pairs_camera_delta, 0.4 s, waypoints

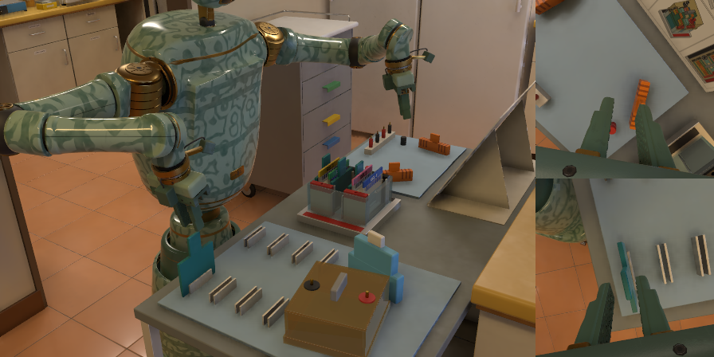R -151 86 1148, 19 78 60, 82 21 -53, 24. L 372 -179 1571, 22 88 43, 2 43 -90, 24. Base. Camera 725, -5 -90 -43

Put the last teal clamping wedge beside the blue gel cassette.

R: position x=+0 y=+33 z=+15 rotation rx=-0.1 ry=+0.0 rz=+0.1 | L: position x=+0 y=+0 z=+0 | base forward=+0 left=+0 turn_left=+0.0
